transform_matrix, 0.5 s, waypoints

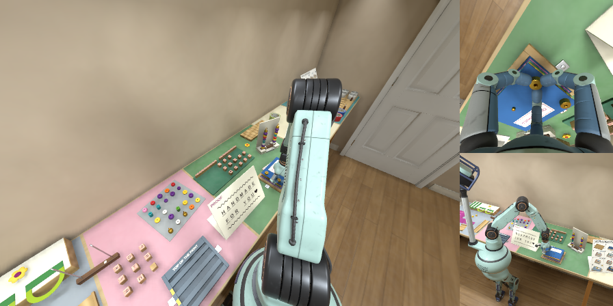R 195 -422 50, 1 -2 -100, 97 23 0, 16, tips 0 -17 132, 13 8 131, -13 9 132. Base. Camera 28 149 741, 51 -54 -67, -73 -69 0
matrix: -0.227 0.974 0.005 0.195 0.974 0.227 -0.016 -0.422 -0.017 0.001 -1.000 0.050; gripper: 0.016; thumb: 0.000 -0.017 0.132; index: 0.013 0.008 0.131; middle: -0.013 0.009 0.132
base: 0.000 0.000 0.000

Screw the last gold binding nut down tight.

matrix: 0.821 0.571 0.006 0.194 0.571 -0.821 -0.014 -0.422 -0.003 0.015 -1.000 0.051; gripper: 0.002; thumb: 0.000 -0.014 0.130; index: 0.009 0.005 0.129; middle: -0.009 0.005 0.129
